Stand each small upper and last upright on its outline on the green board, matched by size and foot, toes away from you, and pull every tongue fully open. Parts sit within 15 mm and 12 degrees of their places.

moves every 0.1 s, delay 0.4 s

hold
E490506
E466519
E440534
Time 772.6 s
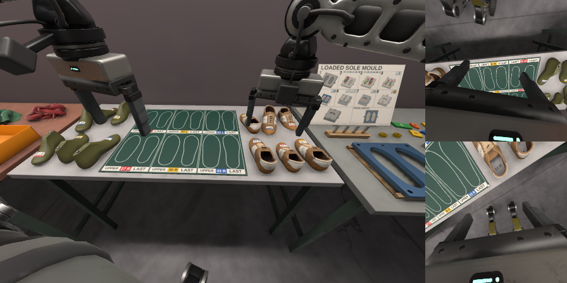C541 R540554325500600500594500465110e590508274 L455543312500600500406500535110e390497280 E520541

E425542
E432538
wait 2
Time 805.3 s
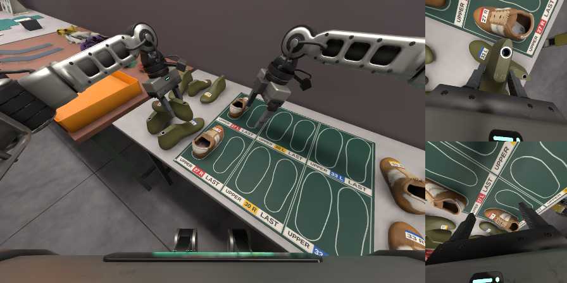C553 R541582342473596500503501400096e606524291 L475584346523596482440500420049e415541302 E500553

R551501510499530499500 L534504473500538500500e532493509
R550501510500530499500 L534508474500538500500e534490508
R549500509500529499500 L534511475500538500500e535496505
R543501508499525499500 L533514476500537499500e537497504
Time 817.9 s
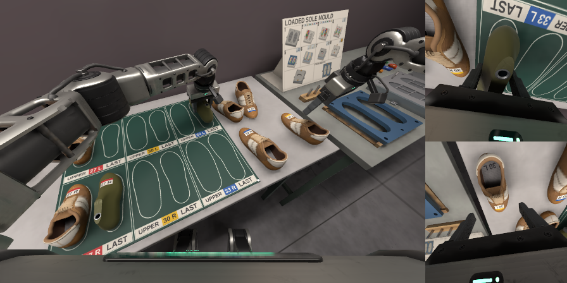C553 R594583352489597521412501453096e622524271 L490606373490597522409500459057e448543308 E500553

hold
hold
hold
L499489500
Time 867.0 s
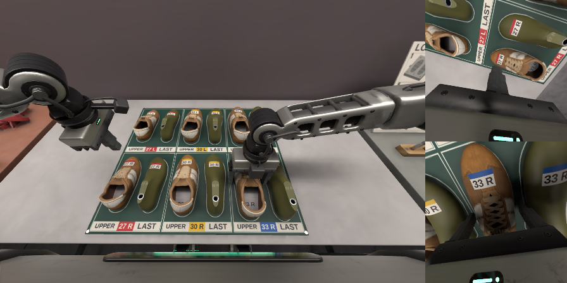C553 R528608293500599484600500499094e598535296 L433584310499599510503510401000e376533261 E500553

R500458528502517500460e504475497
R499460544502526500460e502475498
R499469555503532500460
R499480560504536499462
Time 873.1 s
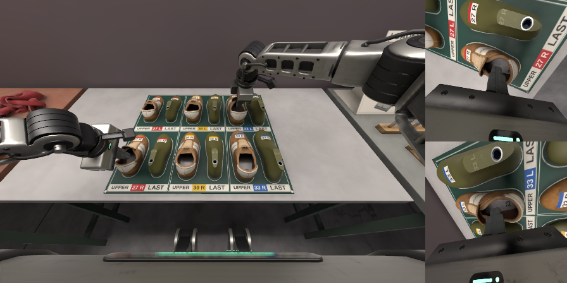C553 R529595371500596526499526404000e579527306 L433597311499594533502533406000e374535253 E500553

R500492462496500500500 L528487535495501500500e522507553
R500497454494500500500 L535494543493501500500
R500500448494500500500 L538499547493501500500
R500502446494499500500 L539501548493501500500
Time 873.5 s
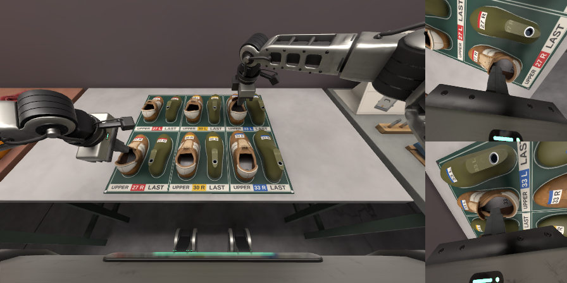C553 R529589365500597525499525403000e583524305 L437590317500595530502530405000e376536261 E500553

R500502446494499500500e516494491 L539501548493501500500
R500502445494500500500 L539503548493501500500
R500502446494500500500 L538503548494501500500
R500502450494500500500 L536504545494501500500
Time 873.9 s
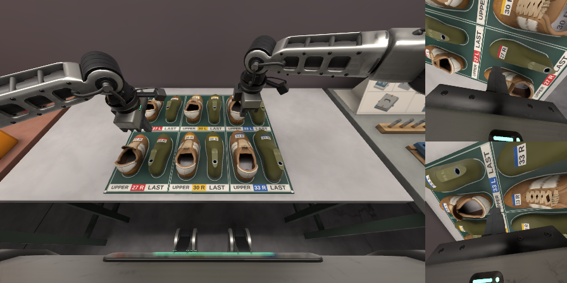C553 R529589343500598517500517402000e592521300 L453588337500598519500519402000e393539286 E500553

R499501454495500500500 L533504542495501500500
R499501461495500500500 L527504536496500500500
R500501469496500500500 L521504529497500500500
R500501480 L513504519
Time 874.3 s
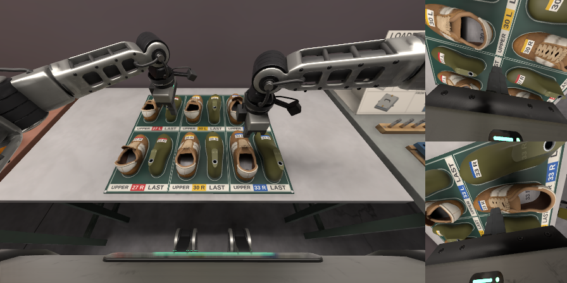C553 R529589320500600509500509400000e597520297 L470589357500600508499508400000e418539303 E500553

R500501490499500500500 L505503510500500500500
R500500496 L500501504500500500500
R500500499499500500500
L500500501
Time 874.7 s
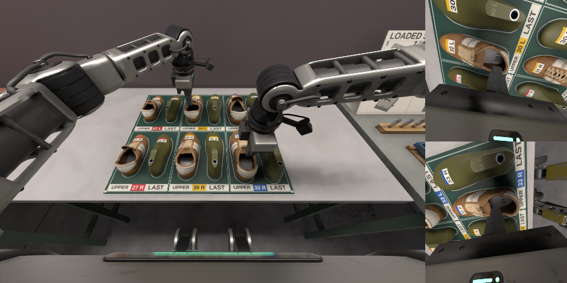C553 R529589306500600505500505400000e599520296 L480591369500600502498502400000e439537309 E500553

hold
hold
hold
hold
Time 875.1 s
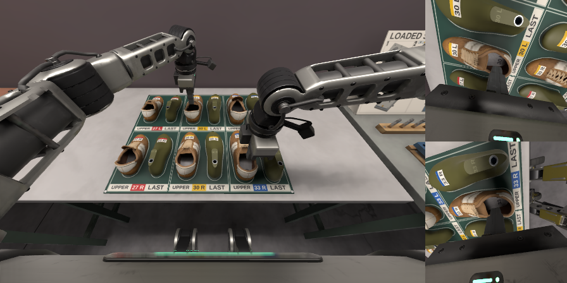C553 R529590305500600504500504400000e599521296 L480591370500600501498501400000e441537309 E500553

R499511500e498502502 L499512500
R499521500 L499522499
R500519500 L500520499
R500512500500500500530 L500513500501501500525
R500506500 L500506500
L499502500500500500500
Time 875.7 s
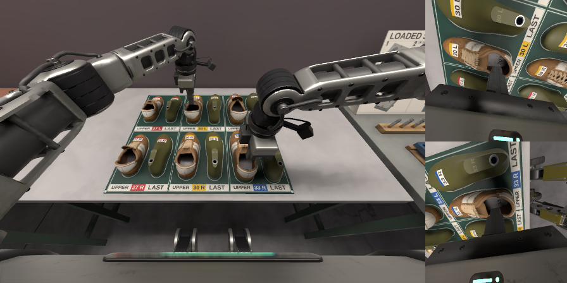C553 R529593305500600504500504400000e598522297 L480594370500600502498502400000e441539309 E500553

hold
R500499500501500500506 L500500501501500500503
R500497503509500500500 L500498503510500500500
R500495506518500500500 L500496504519500500500
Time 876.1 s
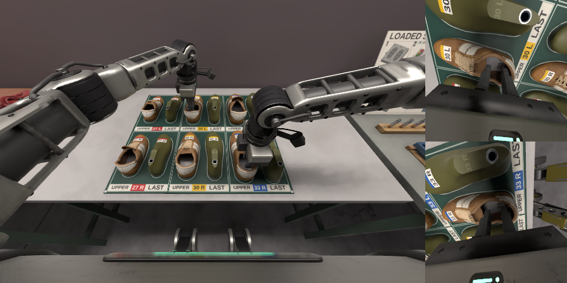C553 R529598305500600504500504400030e598524297 L480599370500600502497502400025e441541308 E500553

R500494506517500500521 L500495503519500499519
R499496505 L501496504510500499500
R500502504501500500500 L497516497
R500500504 L500502502500500500500
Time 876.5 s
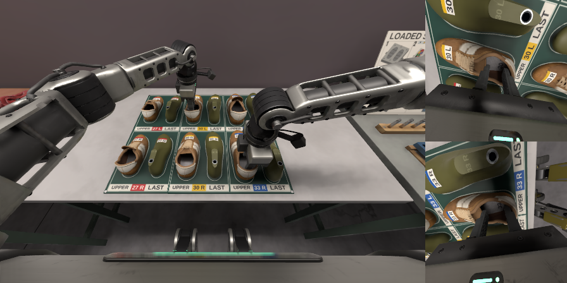C553 R529597306500599513500513401036e598523297 L480599371500599513497513401028e433541307 E500553

R500499501500500500460 L500499499500500500460
R500499500500500500490 L500500500500500500460
R500500500500500500490 L500500501500500500460
R500500500500500500462 L500500500500500500486
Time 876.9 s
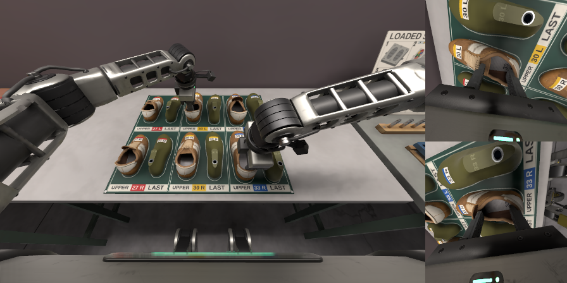C553 R529596308500597525500525403057e598523296 L480597372501597526498526403047e429541306 E500553

hold
hold
R500499500 L500498500
R500495500 L500495500
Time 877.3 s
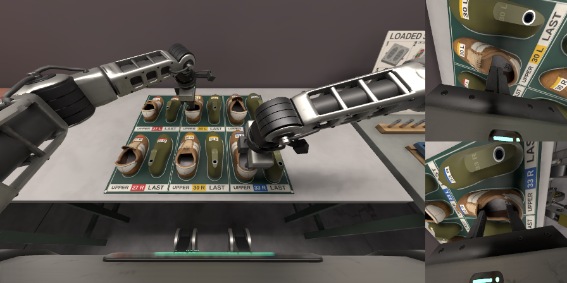C553 R529596308500597525500525403026e598523297 L480597373501597526498526403000e430542307 E500553

R498491500 L498491500
R493488499499500500500 L493487500
R482488499497500500500 L482487500499500500500
R465491499496500500500e465493518 L465490500497499500500
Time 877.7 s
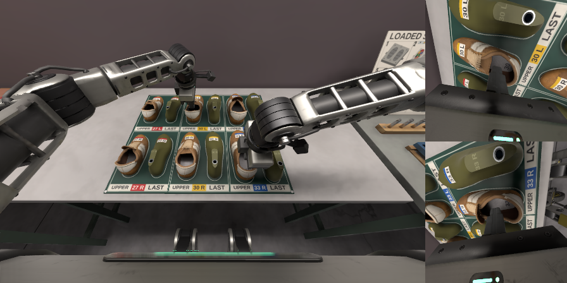C553 R528595308500597525500525403000e598522297 L480597372501597526498526403000e429541307 E500553

R450495499495500500500e450496523 L452494500497499500500
R442498498493500500500e442501521 L443498500496499500500
R440501497493500500500 L441502500496499500500
R441503498494500500500 L443503500496499500500
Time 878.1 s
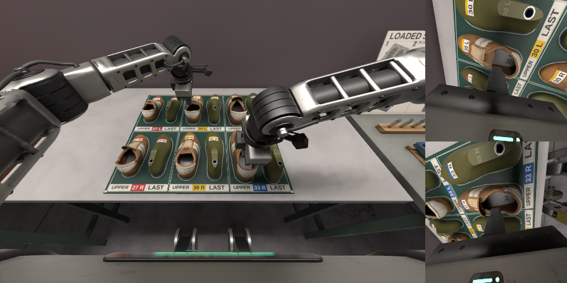C553 R523590308500597522500522403000e590520301 L474591373501597525498525403000e423539306 E500553

R448503498494500501500 L450502499497499500500
R459502498495500501500 L460502499497499500500
R472502499 L473502500
R485502500499500500500 L485502500
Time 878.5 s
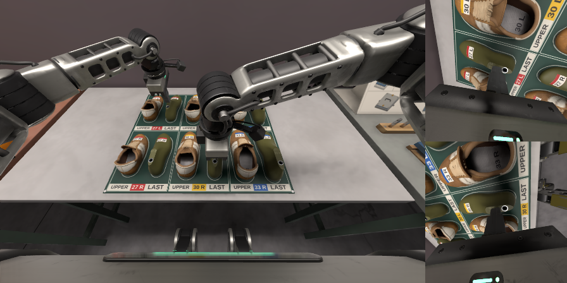C553 R497589307501599513500513401000e564521308 L450590373500598520500520402000e410537300 E500553

R494501501 L494501500
R498500500 L498500500
hold
hold
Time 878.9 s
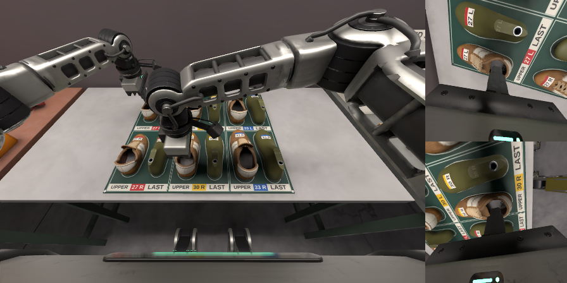C553 R481590307500600507500507400000e551523309 L434591372501599516501516401000e405537297 E500553

hold
hold
hold
R500500501 L500500501
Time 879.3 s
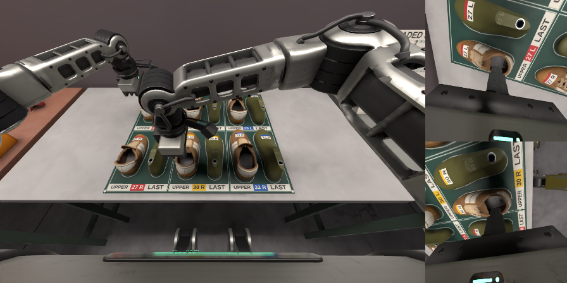C553 R480590307500600506500506400000e551523309 L433591372500599516501516401000e405537297 E500553

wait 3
R501512500500501500500 L501511500499500501500
R502522500499502500500 L501520499499501501500
R502520500 L500520500
R500512500500500501524 L500513500500500500517
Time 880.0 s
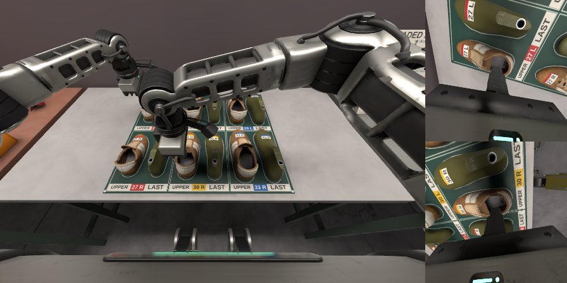C553 R480590307500600506500506400000e551523309 L433591373500599516501516401000e405537297 E500553

R500506500
L500502500
hold
R500499500502500500503 L500500500502500500504
